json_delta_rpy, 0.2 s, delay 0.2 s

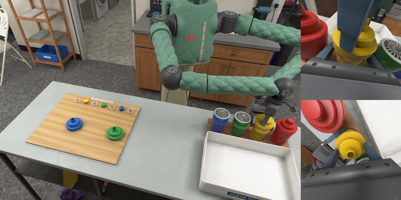R 812 174 181, 0 0 -100, 68 -73 0, 77. L 812 175 117, 85 -39 -34, -42 -91 0, 92. Base. Camera 1441 -554 987, -73 14 -67, 18 98 1

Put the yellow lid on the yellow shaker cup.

{"right": {"position": {"x": 0.0, "y": -0.4, "z": -0.8}, "rotation": {"roll": 0.2, "pitch": 0.0, "yaw": 0.0}, "grip": 0.50}}
